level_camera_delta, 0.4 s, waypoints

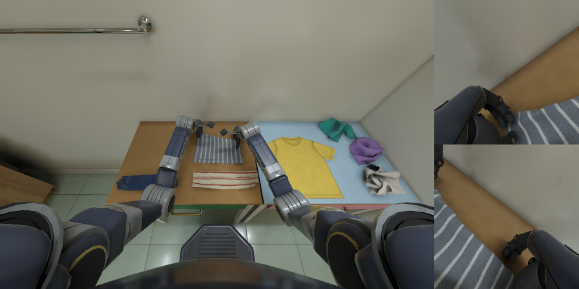R 109 652 485, -3 100 -3, 0 3 100, 60, tips 15 9 124, 24 84 126, 7 85 125, -10 40 66, -21 39 59. L -100 643 527, 6 100 0, -2 0 -100, 11, tips 16 -35 123, 23 -60 124, 6 -62 124, -9 -41 64, -21 -39 57. Base. Head 0 54. Camera 1448, 0 82 58, 100 0 0

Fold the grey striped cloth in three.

R500503499499500500503t500500500i500500500m500505502r500500500l501500499 L501493458500502499508t499505502i501497501m500498501r499500502l500500501 B500500500 E499500
